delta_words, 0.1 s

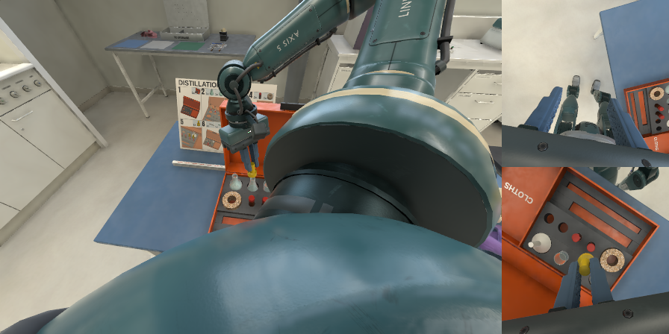R 2 347 301, 16 97 -19, -79 0 -62, 14. L -330 137 28, -8 100 4, 58 1 82, 60. Base. Head -55 50. Camera 571, 0 77 64, 100 0 0

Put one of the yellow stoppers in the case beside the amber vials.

R right 13 down 40 near 4 ccw 3 close 4 L right 0 B500500500
